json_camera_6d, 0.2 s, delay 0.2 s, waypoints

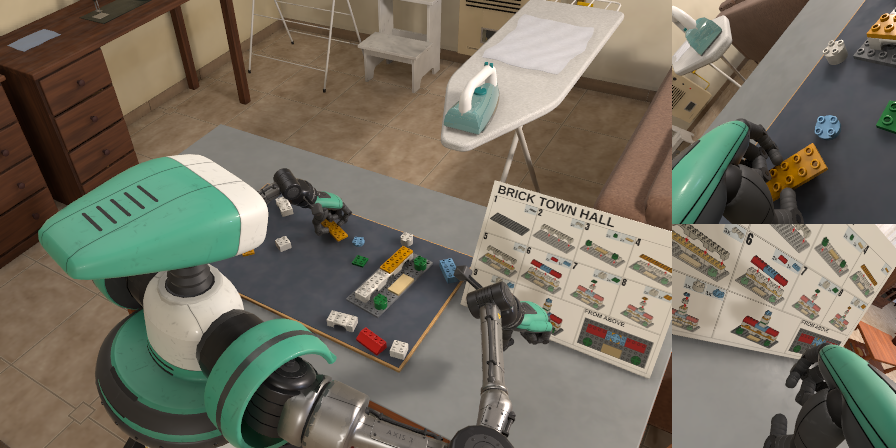R 368 235 1308, 8 76 64, 88 -36 32, 19, tips 17 23 106, 17 70 108, 6 43 74, -10 40 66, -21 39 60. L -8 16 1735, 8 76 65, -83 41 -38, 15, tips 17 -25 106, 17 -68 107, 6 -43 68, -10 -40 61, -21 -39 55. Base. Camera 1148, -8 -76 -64
{"right": {"position": [0.368, 0.235, 1.308], "rotation": [-0.477, -0.537, 0.696, 0.875, -0.363, 0.320], "gripper": 0.019, "thumb": [0.017, 0.023, 0.106], "index": [0.017, 0.070, 0.108], "middle": [0.006, 0.043, 0.074], "ring": [-0.010, 0.040, 0.066], "little": [-0.021, 0.039, 0.060]}, "left": {"position": [-0.008, 0.016, 1.735], "rotation": [0.552, 0.507, -0.662, -0.830, 0.408, -0.380], "gripper": 0.015, "thumb": [0.017, -0.025, 0.106], "index": [0.017, -0.068, 0.107], "middle": [0.006, -0.043, 0.068], "ring": [-0.010, -0.040, 0.061], "little": [-0.021, -0.039, 0.055]}, "base": [0.000, 0.000, 0.000]}

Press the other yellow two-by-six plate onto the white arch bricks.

{"right": {"position": [0.369, 0.236, 1.308], "rotation": [-0.477, -0.538, 0.695, 0.875, -0.367, 0.316], "gripper": 0.019, "thumb": [0.018, 0.023, 0.107], "index": [0.017, 0.071, 0.108], "middle": [0.006, 0.043, 0.074], "ring": [-0.010, 0.040, 0.067], "little": [-0.021, 0.039, 0.060]}, "left": {"position": [0.026, 0.053, 1.654], "rotation": [0.081, 0.637, -0.767, -0.994, 0.111, -0.012], "gripper": 0.001, "thumb": [0.017, -0.031, 0.104], "index": [0.018, -0.061, 0.105], "middle": [0.006, -0.044, 0.064], "ring": [-0.010, -0.041, 0.057], "little": [-0.021, -0.039, 0.053]}, "base": [0.000, 0.000, -0.001]}
